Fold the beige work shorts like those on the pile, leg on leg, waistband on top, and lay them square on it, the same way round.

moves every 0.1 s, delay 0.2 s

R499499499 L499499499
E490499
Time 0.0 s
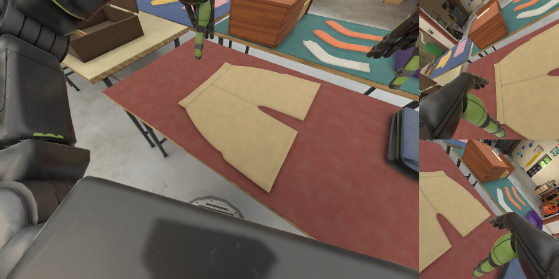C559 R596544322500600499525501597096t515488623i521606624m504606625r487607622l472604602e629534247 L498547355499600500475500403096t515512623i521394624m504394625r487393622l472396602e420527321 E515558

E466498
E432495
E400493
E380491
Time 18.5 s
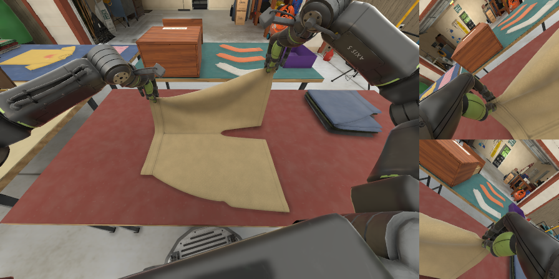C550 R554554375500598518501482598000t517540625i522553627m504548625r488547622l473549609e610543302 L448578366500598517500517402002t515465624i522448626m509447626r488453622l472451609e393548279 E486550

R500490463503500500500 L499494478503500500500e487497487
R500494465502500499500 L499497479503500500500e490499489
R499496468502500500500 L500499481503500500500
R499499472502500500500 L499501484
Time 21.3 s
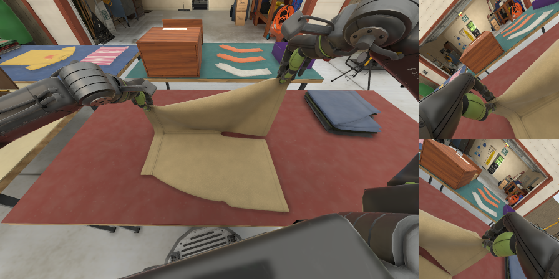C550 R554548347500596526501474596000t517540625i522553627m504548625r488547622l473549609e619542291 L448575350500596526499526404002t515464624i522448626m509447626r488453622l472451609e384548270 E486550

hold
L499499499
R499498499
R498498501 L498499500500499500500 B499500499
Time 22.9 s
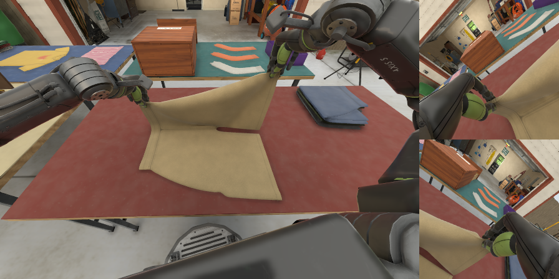C550 R549548356499597526497474597000t517540625i522553627m504548625r488547622l473549609e614542298 L443575356499596527503527404002t515464624i522448626m509447626r488453622l472451609e384549271 E486550

R490497514501498500500 L490498508500498500500 B486502491
R489498515 L489499509500498500500 B486501491
R488499516500498500500 L489499510500498500500 B485502491
R488499517500498500500 L488499510501498500500 B485502490
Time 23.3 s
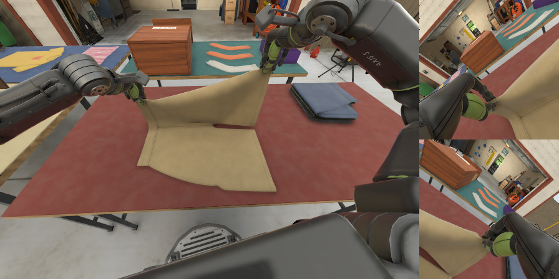C550 R545548363499596526495474596000t517540625i522553627m504548625r488547622l473549609e611541301 L439576360499597526505526404002t515464624i522448626m509447626r488453622l472451609e385549271 E486550

R488499517500498500500 L488498510501498500500 B484502490
R487497517501498500500 L487498509500498500500 B484502490
R487498518501498500500 L488498510500498500500 B483502490
R486498518501498500500 L487498510501498500500e501497501 B483502489
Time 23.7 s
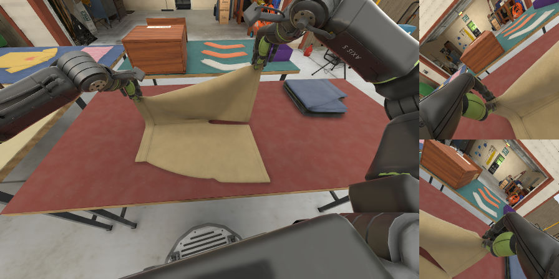C550 R540548371498597526492474596000t517540625i522553627m504548625r488547622l473549609e606540306 L434576364498596526508526404002t515464624i522448626m509447626r488453622l472451609e385549272 E486550

R486499518500498500500 L486499511501498500500 B483502489
R486498518500498500500 L486498510500498500500 B483502489
R485499519501498500500 L486499510500498500500 B483502489
R486498518501498500500 L486498510500497500500 B483503489
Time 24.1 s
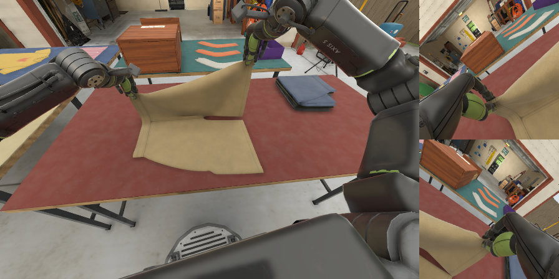C550 R535549378497597526489474596000t517540625i522553627m504548625r488547622l473549609e600540310 L429576369497596527511527404002t515464624i522448626m509447626r488453622l472451609e386549272 E486550

R486498518500498500500 L486499510 B483503489
R485498517500498500500 L486498510501498500500 B483502489
R485498517501498500500 L486499509501498500500 B483502489
R487499517501498500500 L488499509500497501500 B483502490
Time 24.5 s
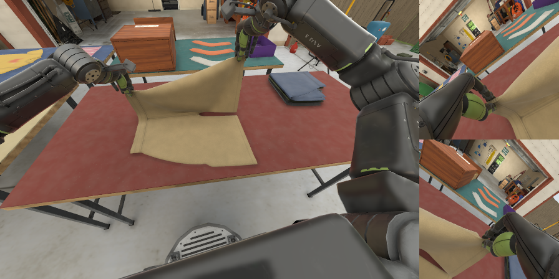C550 R528549387497597525486474596000t517540625i522553627m504548625r488547622l473549609e593539315 L423576374497597526514526404002t515464624i522448626m509447626r488453622l472451609e387549273 E486550

R486499516501498501500 L487499509 B483502490
R486498515501498501500 L487498509500498500500 B484502490
R487498515500498500500 L487498508501498500500 B485502490
R486498515500498500500 L488498508501498500500 B485502490
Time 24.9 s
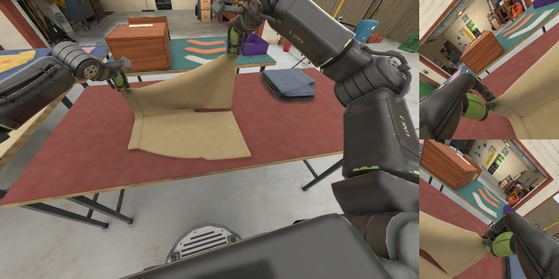C550 R521549395495596526483474595000t517540625i522553627m504548625r488547622l473549609e585539320 L417576379495597526517526405002t515464624i522448626m509447626r488453622l472451609e388549275 E486550

R487498514501498500500 L488499508500498500500 B486502491
R488498513501498500500 L489498507500498500500 B487502491
R489498512 L489498506 B487502492
R489498511500499500500 L490499506500499500500 B487501492
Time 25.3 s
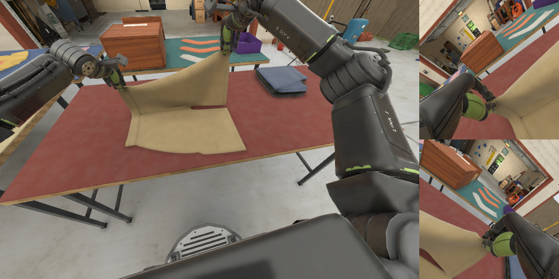C550 R516549401495597525480474595000t517540625i522553627m504548625r488547622l473549609e579538321 L412576382495596526520526406002t515464624i522448626m509447626r488453622l472451609e390549276 E486550

R490498510501498500500 L491498505500498500500 B489501493
R491498509 L492498504 B490501494
R492499509500499500500 L492499505 B490501494
R492499508500499500500 L493499504500499500500 B491501494
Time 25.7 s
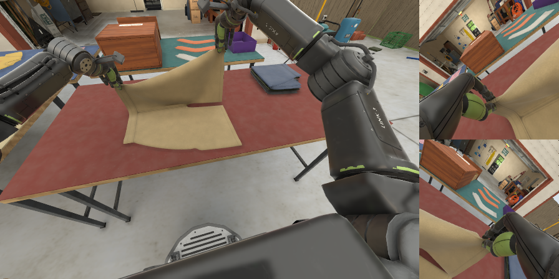C550 R511548408494596526478474594000t517540625i522553627m504548625r488547622l473549609e571537324 L408576386494597525522526406002t515464624i522448626m509447626r488453622l472451609e392549278 E486550

R493498506 L494498502 B493501495
R494498505 L495498502501499500500 B494501496
R495499505500499500500 L495499503 B494501497
R497499504 L497499502500499500500 B495501497
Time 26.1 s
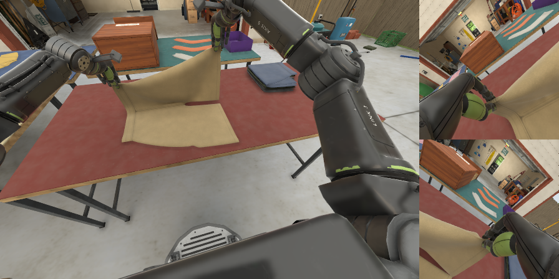C550 R508549411494597525477474594000t517540625i522553627m504548625r488547622l473549609e566536324 L405576387494597525523526406002t515464624i522448626m509447626r488453622l472451609e393549279 E486550

R497498502 L497498500 B496500498
B498500498
R500499500
L500499500
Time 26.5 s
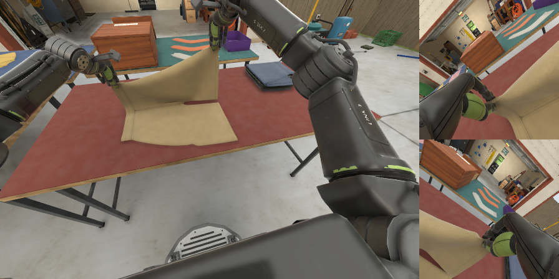C550 R506549413494597525476474594000t517540625i522553627m504548625r488547622l473549609e562536325 L403576389494596525524526407002t515464624i522448626m509447626r488453622l472451609e394549279 E486550

hold
hold
hold
hold
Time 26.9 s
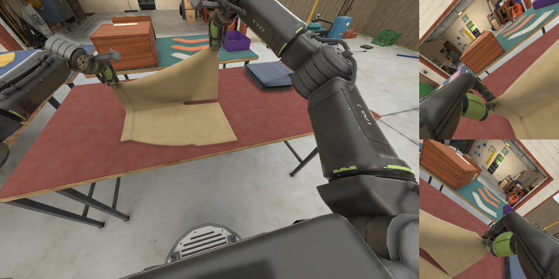C550 R506549413494597525476474594000t517540625i522553627m504548625r488547622l473549609e562536324 L403576389494597525524526407002t515464624i522448626m509447626r488453622l472451609e394549279 E486550

hold
hold
hold
hold
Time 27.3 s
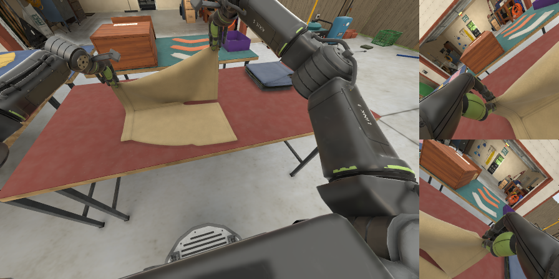C550 R506549413494597525476474594000t517540625i522553627m504548625r488547622l473549609e562536324 L403576389494596526524526407002t515464624i522448626m509447626r488453622l472451609e394549279 E486550

hold
hold
hold
hold
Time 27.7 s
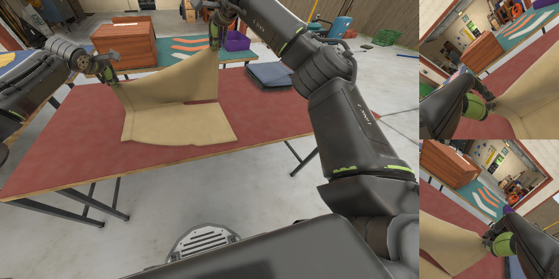C550 R506549413494597525476474594000t517540625i522553627m504548625r488547622l473549609e562536324 L403576389494596526524526407002t515464624i522448626m509447626r488453622l472451609e394549279 E486550

hold
hold
hold
hold
hold
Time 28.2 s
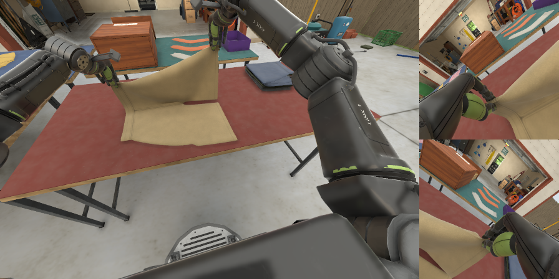C550 R506549413494597525476474594000t517540625i522553627m504548625r488547622l473549609e562536324 L403576389494596526524526407002t515464624i522448626m509447626r488453622l472451609e394549279 E486550

hold
hold
R503500492 L502499496
R506502485 L504500492501500501500
R509503477501500500500 L505501487502500501500
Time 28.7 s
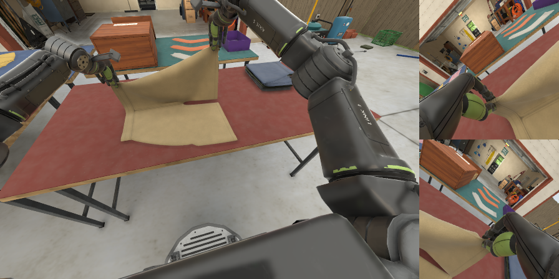C550 R506549413494597525476474594000t517540625i522553627m504548625r488547622l473549609e562536324 L403576389494596526524526407002t515464624i522448626m509447626r488453622l472451609e394549279 E486550

R509505471501500501500 L505502483503500501500
R509507468501500501500 L505503480503500501500
R508510467501500500500 L505505480502501501500
R508512467 L505506481502501500500
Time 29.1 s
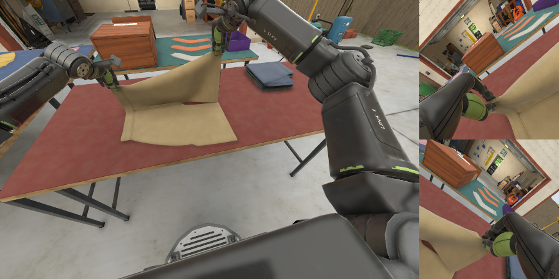C550 R509550404493596527476473593000t517540625i522554627m504548625r488547622l473549609e573538323 L404577384493596528524529407002t515464624i522448626m509447626r488453622l472451609e390550275 E486550

R509514468500500500500 L504508481503500500500
R509515469 L505508481503500501500
R508517470501500500500 L505509482503500501500
R508518471 L504510483503500501500
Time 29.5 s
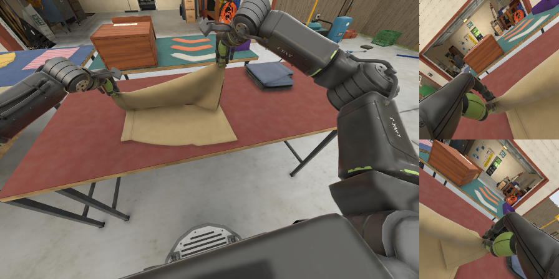C550 R513557389493596528477471593000t517540625i522554627m504548625r488547622l473549609e585542320 L407580376492594533523534409002t515464624i522448626m509447626r488453622l472451609e384554269 E486550

R507520471501500501500 L504510483
R507521472 L504511483502500501500t507456475e493505488
R507522473 L504512484503500501500e493504488
R507523475501499500500 L504513485503500500500
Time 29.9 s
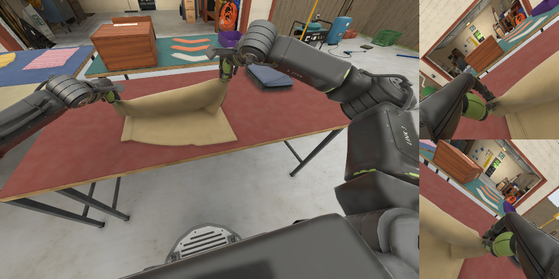C550 R515564379493595530477469592000t517540625i522554627m504548625r488547622l473549609e594546316 L408584370491593536523537410002t515464624i522448626m509447626r488453622l472451609e380557263 E486550

R507524475 L504513485503500500500
R506523478501500500500 L503512487503500501500
R505524480 L503513488502500501500
R505524482 L502514489502500501500
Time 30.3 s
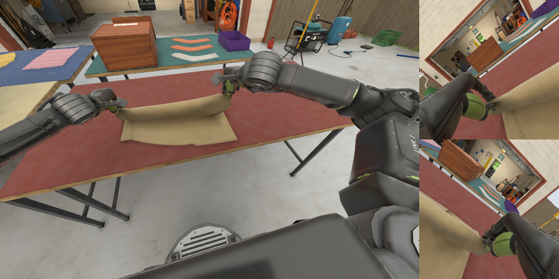C550 R518575367492594532476467591000t517540625i522554627m504548625r488547622l473549609e601551311 L410590363490591541522542412002t515464624i522447626m509447626r488453622l472451609e377560258 E486550

R505524483501500500500 L502513490502500501500
R504522485 L502512491502500501500
R503519488 L502510493502500500500
R502516492500500501500 L502508495502500500500
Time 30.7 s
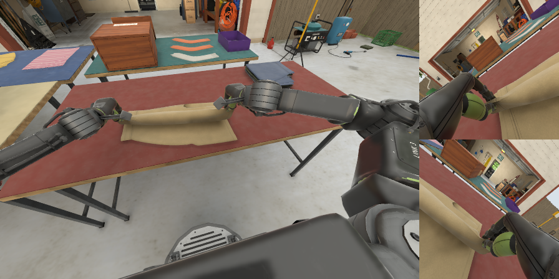C550 R520586360492594533477466591000t517540625i522554627m504548625r488547622l473549609e605556308 L411596359489589544522545414002t515464624i522447626m509447626r488453622l472451609e376563254 E486550

R502513493 L501507496m496514492
R502507496 L500504497
R501502498 L500501498
hold
